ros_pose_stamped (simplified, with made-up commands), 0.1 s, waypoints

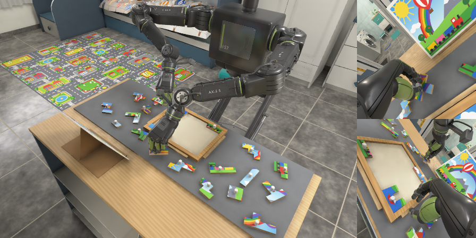R 411 -135 71, 1 -1 -100, 87 50 0, 22, tips 15 29 124, 24 65 125, 6 65 125, -10 40 66, -21 39 59. L 649 20 62, 0 0 -100, -99 12 0, 5, tips 15 -36 125, 23 -55 125, 6 -57 125, -10 -40 64, -22 -40 57. Base. Camera 1093 455 732, -60 -47 -65, -63 78 3
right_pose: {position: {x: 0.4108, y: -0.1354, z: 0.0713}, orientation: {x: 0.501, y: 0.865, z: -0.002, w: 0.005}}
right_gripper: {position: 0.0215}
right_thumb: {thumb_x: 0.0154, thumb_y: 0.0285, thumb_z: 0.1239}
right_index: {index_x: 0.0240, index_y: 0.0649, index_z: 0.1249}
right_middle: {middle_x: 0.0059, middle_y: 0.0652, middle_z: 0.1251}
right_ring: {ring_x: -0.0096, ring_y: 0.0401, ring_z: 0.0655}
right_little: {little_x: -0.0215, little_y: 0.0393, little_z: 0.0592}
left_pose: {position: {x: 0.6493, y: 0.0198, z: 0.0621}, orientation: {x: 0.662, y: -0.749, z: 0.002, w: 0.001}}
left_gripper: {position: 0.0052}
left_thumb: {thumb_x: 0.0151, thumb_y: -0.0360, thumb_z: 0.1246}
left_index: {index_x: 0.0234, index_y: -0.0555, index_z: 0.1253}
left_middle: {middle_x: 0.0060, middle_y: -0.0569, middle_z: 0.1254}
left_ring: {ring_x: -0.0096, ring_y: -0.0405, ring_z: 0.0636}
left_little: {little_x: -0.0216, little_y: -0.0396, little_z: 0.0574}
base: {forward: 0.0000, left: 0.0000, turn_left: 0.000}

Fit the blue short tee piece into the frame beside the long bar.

right_pose: {position: {x: 0.4277, y: -0.1582, z: 0.0715}, orientation: {x: 0.502, y: 0.865, z: -0.003, w: 0.007}}
right_gripper: {position: 0.0218}
right_thumb: {thumb_x: 0.0154, thumb_y: 0.0291, thumb_z: 0.1239}
right_index: {index_x: 0.0241, index_y: 0.0654, index_z: 0.1250}
right_middle: {middle_x: 0.0059, middle_y: 0.0651, middle_z: 0.1251}
right_ring: {ring_x: -0.0096, ring_y: 0.0401, ring_z: 0.0656}
right_little: {little_x: -0.0207, little_y: 0.0393, little_z: 0.0586}
left_pose: {position: {x: 0.6414, y: 0.0150, z: 0.0737}, orientation: {x: 0.664, y: -0.748, z: 0.002, w: 0.001}}
left_gripper: {position: 0.0000}
left_thumb: {thumb_x: 0.0152, thumb_y: -0.0389, thumb_z: 0.1239}
left_index: {index_x: 0.0231, index_y: -0.0544, index_z: 0.1249}
left_middle: {middle_x: 0.0060, middle_y: -0.0555, middle_z: 0.1248}
left_ring: {ring_x: -0.0096, ring_y: -0.0408, ring_z: 0.0643}
left_little: {little_x: -0.0212, little_y: -0.0395, little_z: 0.0583}
base: {forward: -0.0002, left: -0.0003, turn_left: 0.000}
